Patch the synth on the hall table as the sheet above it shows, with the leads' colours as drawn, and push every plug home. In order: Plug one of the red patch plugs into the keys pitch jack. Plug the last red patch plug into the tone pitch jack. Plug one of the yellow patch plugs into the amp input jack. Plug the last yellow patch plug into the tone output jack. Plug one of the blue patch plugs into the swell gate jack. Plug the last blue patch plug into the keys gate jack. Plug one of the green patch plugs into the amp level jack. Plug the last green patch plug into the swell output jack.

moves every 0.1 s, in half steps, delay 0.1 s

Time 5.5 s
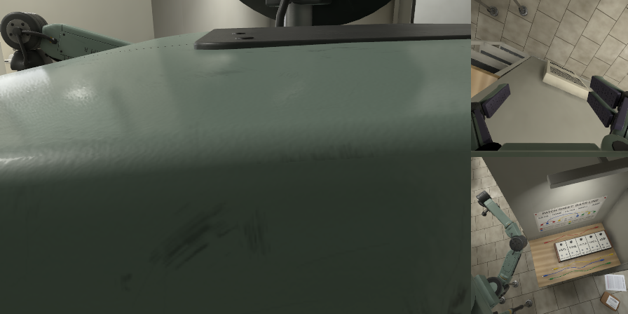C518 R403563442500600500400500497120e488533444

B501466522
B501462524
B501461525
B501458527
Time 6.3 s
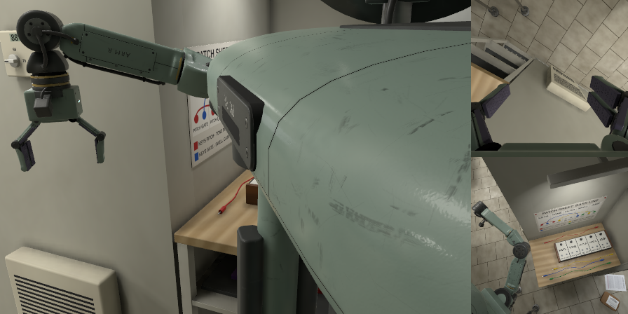C518 R418563428500600500402500482120e502533442

B501453530
B502453530
B502453530
B502454530
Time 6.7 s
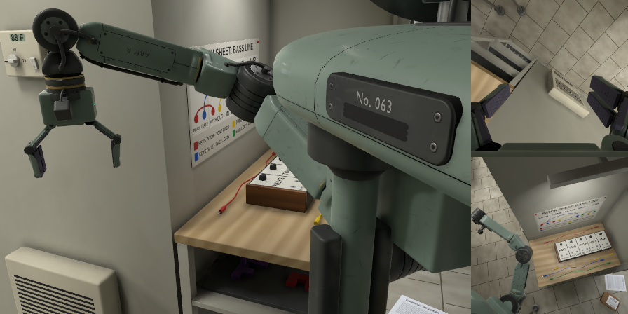C518 R428563420500600500403500474120e510533441

B501456529
B501456529
B501458527
B501460525
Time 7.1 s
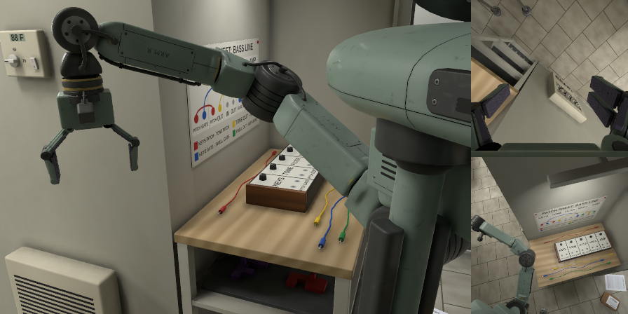C518 R438563413500600500406500466120e518533442

B501463524
B501466523
B501468522
B500470519
